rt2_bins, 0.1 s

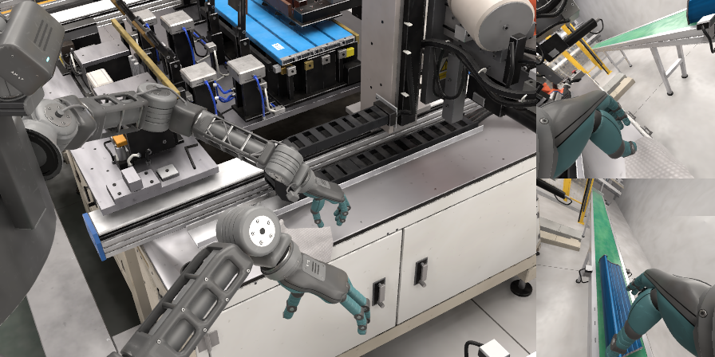R 626 -113 1088, 0 0 -100, 100 0 0, 96, tips 15 -12 123, 21 106 124, 4 106 125, -13 107 122. L 608 444 783, 1 0 -100, -96 -29 0, 32, tips 15 -24 125, 21 -70 125, 4 -70 125, -12 -71 122. Base. Camera 675 -799 1917, -14 77 -62, 99 11 -7

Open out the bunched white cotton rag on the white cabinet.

0 128 128 128 128 128 128 0 128 128 128 128 128 128 128 128 128 128 128 128 128 128 128 128 128 128 172 128 128 128 128 128 128 128 128 128 128 128 128 128 128 128
